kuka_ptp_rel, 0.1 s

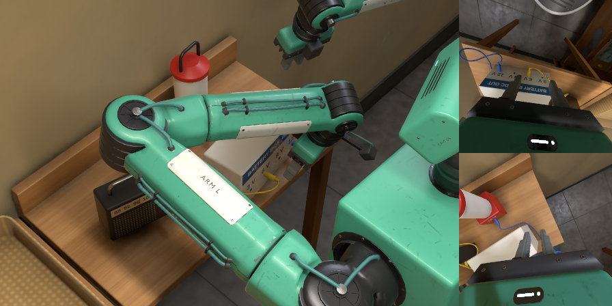R joints 102 49 -94 120 -99 88 -96, 552 -210 201, 31 -7 -95, -23 -97 -1, 22. L joints 102 7 -95 126 83 -91 129, 375 -41 154, 31 6 -95, -17 99 0, 60. Torso joints 553. Base. Camera -211 737 1311, 46 -46 -76, -70 -71 1

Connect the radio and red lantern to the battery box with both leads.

END
